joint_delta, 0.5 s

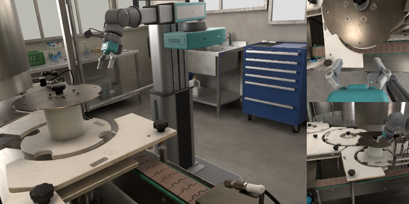R joints 72 110 110 -2 -61 22, 296 -757 195, 12 -47 -87, -99 1 -14, 70. Torso joints 916. Camera 1140 -1210 371, -75 59 -32, 64 77 -8

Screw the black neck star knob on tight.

R535424424519682307500
